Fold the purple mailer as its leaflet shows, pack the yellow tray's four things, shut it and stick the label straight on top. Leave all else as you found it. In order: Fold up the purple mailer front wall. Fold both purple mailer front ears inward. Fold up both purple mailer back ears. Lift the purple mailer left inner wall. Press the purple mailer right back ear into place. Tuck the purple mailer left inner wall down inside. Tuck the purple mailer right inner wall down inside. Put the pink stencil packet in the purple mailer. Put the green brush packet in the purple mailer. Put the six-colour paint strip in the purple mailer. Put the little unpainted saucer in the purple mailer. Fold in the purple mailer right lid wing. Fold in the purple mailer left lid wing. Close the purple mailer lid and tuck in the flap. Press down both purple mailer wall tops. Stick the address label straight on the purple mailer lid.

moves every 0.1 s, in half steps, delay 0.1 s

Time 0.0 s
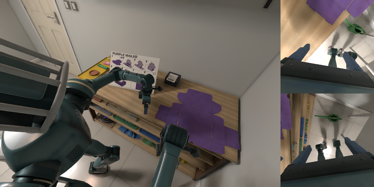C545 R527645293500600499500499400110e492610229 L510662382500600500500500400110e460635430

hold
R500494500 L500494500
R500480500e500482500 L500480500e500482500
R500464500e500464500 L500464500e500464500
R500452500e500452500 L500452500e500454500
R500450500e500452500 L500450500e502454500
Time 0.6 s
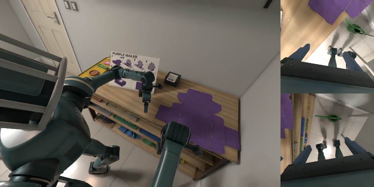C545 R527639293500600499500499400110e492606229 L510656382500600500500500400110e460631430

R500452500e500456502 L500454500e502456500
R500464500e500464500 L500464500e500464500
R500482500e500476498 L500482500e496472501
hold
hold
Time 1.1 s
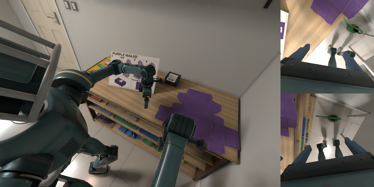C545 R527630293500600499500499400110e492595229 L510647382500600500500500400110e460621430

hold
hold
L500498500
B506503506
B518508517
B533515530
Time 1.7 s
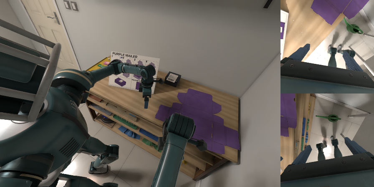C545 R527630293500600500500500400110e493596230 L510647383501600500501500400110e460620431

B545520540
B551523546
B550523547
B544521542
B534516532
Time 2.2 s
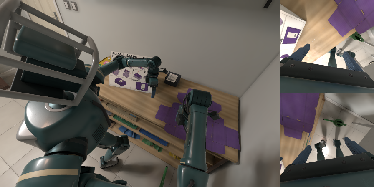C545 R550631321500600499514499401110e525595254 L520648407500600500515500401110e464620448

B520509519
B510502510
B514497513
B528493526
B544491540
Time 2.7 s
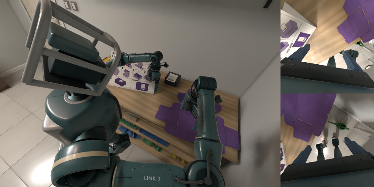C545 R559630336500600499521499402110e541595267 L524648419501600500522500402110e465620456

B553491548
B553491548
B544492541
B530494528
B513498513
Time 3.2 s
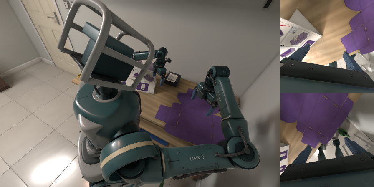C545 R581631355500600499536499407110e574595285 L533648433500600500536500407110e469620460

hold
hold
hold
hold
hold
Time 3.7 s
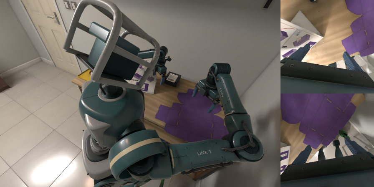C545 R584630360500600499539499408110e578595288 L534648436500600500539500408110e469620461

hold
hold
R495502503502500502500
R490504511505502507500
R481508517508504511500e500504498
R474510524512506516500e500502498
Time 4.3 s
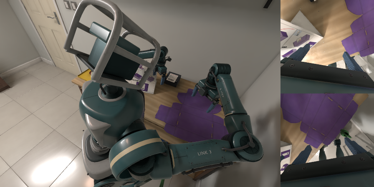C545 R583631362497600502538503407110e578596289 L534648436500600500539500408110e469620461

R467508531515508521500e500504498
R457508538518512527500e502510502
R450506545521514534500e502516502
R445500550522518540500e501512496
R440494555523522544500e501512496
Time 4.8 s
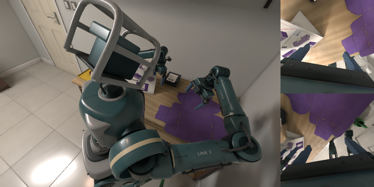C545 R572633371475595518525525406110e578598289 L534648436500600500539500408110e469620461

R439482561524526551500e501516496
R439472563523532558500e501522496
R447460566522536564500e501522496
R456448570519540570500e502524498
R470436570516546578500e502522500
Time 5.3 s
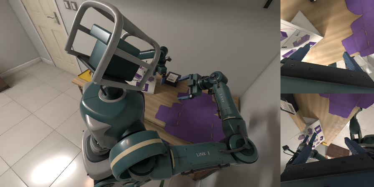C545 R557626388443567547481545413110e578602288 L534648436500600500539500408110e469621461

R488432571513550585500e501522496
R513432569508552590500e500526498
R538432567503556596500e500528500
R565442563498558601500e498534498
R590458555493558604500e498528498
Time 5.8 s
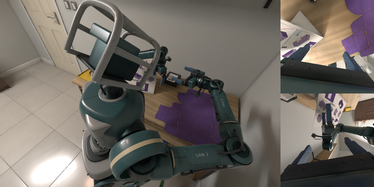C545 R559609406441514580420508440110e578608288 L534648436500600500539500408110e469621461

R612484547488560610500e497532493
R628514537484560613500e497530493
R636546524481560615500e497530495
R636582510477560616500e496530497
R625616494473560615500
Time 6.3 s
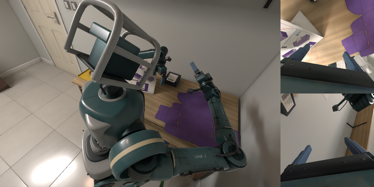C545 R590612416493491599437423489110e578615288 L534648436500600500539500408110e469620461

R607644479469558615500
R581668462467558614500e495528495
R553678448464556612500e493532495
R533666436462554599500e494522497
R534622427460550574500
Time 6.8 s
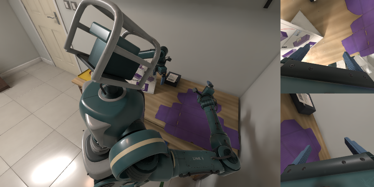C545 R612652407533537587537410524110e576623287 L534648436500600500539500408110e469620461

R537582421458546556500
R538552417458542544500
R530534418459540538500e503482505
R519520418462536534500e504480503
R507512420464532533500e504478503
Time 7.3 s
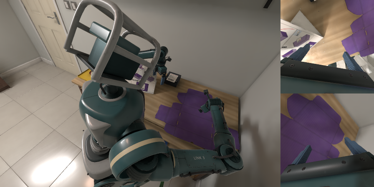C545 R620669386535578551582448524110e577620287 L534648436500600500539500408110e469620461

R500504423467528531500
R491498430469524529500
R486494435473522528500
R483488443475520526500
R482488448476516522500
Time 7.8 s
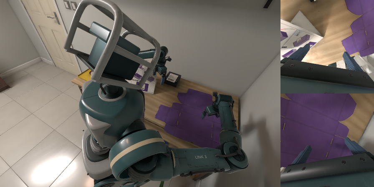C545 R618669367519596521597478513110e578615287 L534648436500600500539500408110e469620461

R481486456478514521500
R482486461483512518500
R483486467485508516500
R486488473488506512500
R491488482492506509500
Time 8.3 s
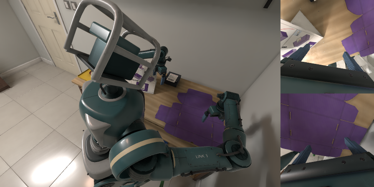C545 R614666357505600505600495505110e578611287 L534648436500600500539500408110e469620461

R494492489495504507500
R497496491
hold
hold
hold
R510518500 L519514458500504498460e523494498
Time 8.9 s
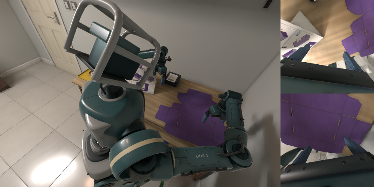C545 R612664354500600500600500502110e578610287 L534648436500600500539500408110e469620461

R518534499498502500500 L538528417500508498460e552488492
R523544496 L545538396500512498460e571486485
R523540498 L545540396500512498460e577500478
R516538499 L543542400500510498460
R512536498 L543544400500510498460
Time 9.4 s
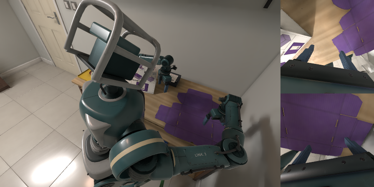C545 R616671353500600499600500501110e578614290 L541654420501600500534500406084e482619458

R511534498 L543548400500510500460
R508532499 L543550400500510500460
R506530499 L542556405498510500460
R504530499 L538562413498510502460
R502530500 L529572432500508502465
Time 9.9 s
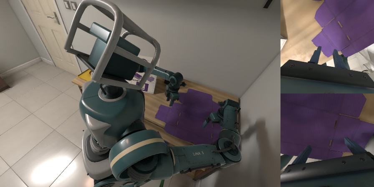C545 R619681353500600499600500501110e577618292 L554668391501600500524500403035e503627444

R502528500 L520582453500508500500
R500526500 L510578477e503528480
R500526500 L503564494
R500516500 L500538502500500500500
R500506500
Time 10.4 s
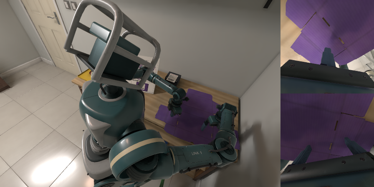C545 R619688353500600499600500501110e576621293 L559687380500600500519500402000e508635435

L500500500
hold
R500502500 L500502500
R502514502 L499516504
R504528503502500498500 L499530506498500500500
R502528502 L499532506
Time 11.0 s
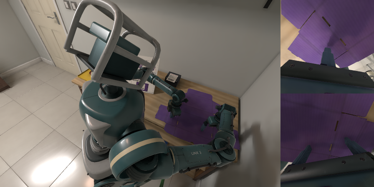C545 R619690353500600499600500501110e575622294 L559690381500600500519500402000e508636435

R500520500 L500524502
R500510500
L500520500
hold
hold
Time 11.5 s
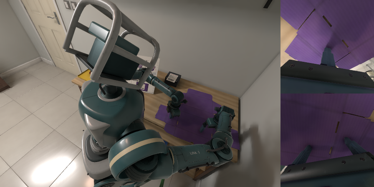C545 R620693353500600501600500501110e575624295 L558693381501600499519499402000e507638435

R500510500 L500516500
L500512502
R490510500498504500500 L492510509500504500500
R478510500500508500500 L487510518500508500500
R466510499500514500500e504502472 L480512533502514502500
R458510495500520500500e505500466 L481512543502520502500
R455510493500526500500 L483512552502526502500
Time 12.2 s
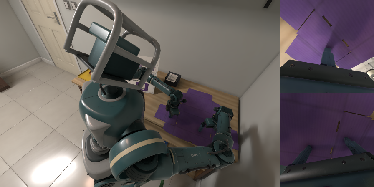C545 R617693353500600501600500498110e575624292 L557692383501600499515499401000e504637437

R449510492500532500500 L487512557502530500500
R447510489498536502500 L494512564502536500500
R445510489498538502500 L501512567502538502500
R445512489500540502500 L510512564502540502500
R445512487500540500500 L514512561504540501500
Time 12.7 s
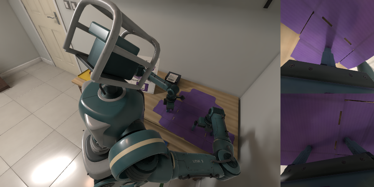C545 R604694351501600500595500468110e576625283 L555692397501600499485499401000e497633445

R449512488498538502500 L520512552502538500500
R453512490497534504500 L523512548502532500500
R462512494498530502500 L524512538502528500500
R468512495500526502500 L522514530502524500500
R477512494500518502500 L519514521502518500500
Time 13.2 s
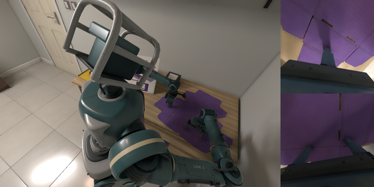C545 R592693349501600501580499440110e575627277 L559692408500600499455499411000e496630447

R485512495498514502500 L518514517502512498500
R490512496 L512514512502506498500
hold
L503512507500500500500
hold
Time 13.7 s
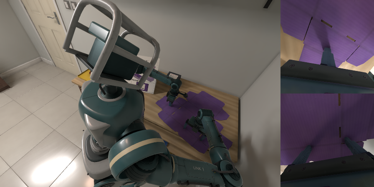C545 R590693349501600501574499432110e575628276 L562692410500600499446500416000e497630447

hold
R491492494500494502496e503490492 L508498503502498500500
R485474490498486502460e506478487 L512484500502496500540
R480464487500468500460 L520474489500488498540
R472470485500454500460 L523470481500480498540e524482490
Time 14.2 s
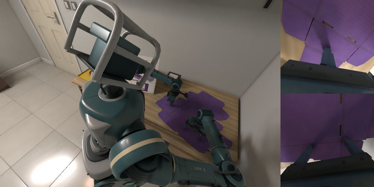C545 R588693348501600500576500434102e575626274 L563692411499600499447499415000e498629446

R470482483500446500460 L532476479500474500540e531488481
R472488483498444500460 L536480477500470500540e534494475
R470492483498444500460 L538486476500468500540
R470492483500444500460 L541486474502466500540
R470492483500444500460 L541488474502464500540
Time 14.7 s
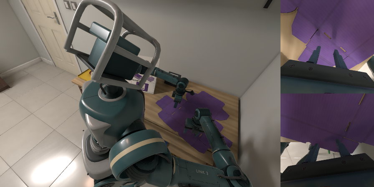C545 R580686344501600500597499477052e576622269 L571685405500600499469499405048e506627441

R470492483500444500460 L541488474500464498540
R470492483498446500466 L540490476500466498540
R470492483500446500500 L540488476500466500535
R470494483500444500500 L541490474500464500500
R472496485500444500500 L541492474500466500500
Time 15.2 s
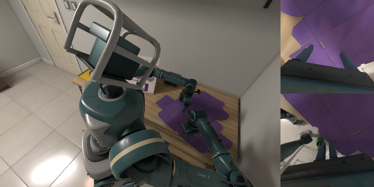C545 R573684339501600500596499527007e575621264 L582682399500600500500500400093e515626432

R476504488498448500500e501490494 L536500477500470498500
R479514491498454500500 L531508483500472498500
R488528496500470502500 L520520487500480500500
R500536502500486502500 L511528492500490500500
R504526503500496500500 L505522497
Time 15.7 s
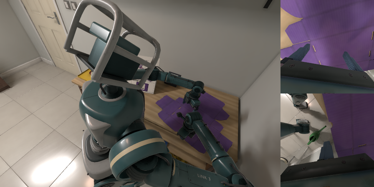C545 R567686336500600500576500565000e575620263 L591683394500600500527500404110e522626422

L502508500
hold
hold
R504512503 L500522500500498500500
R506522503 L500544500
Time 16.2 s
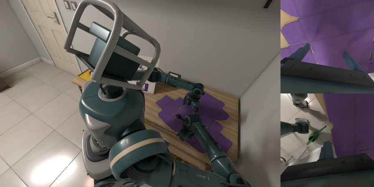C545 R567689337500600500575500566000e575621263 L591686393500600500528500404110e522628421

R506526503 L496548499
R504522503 L492534499e496510501
R502520502 L490526498500500498500
R504518503 L488536498
R502512500 L486538498
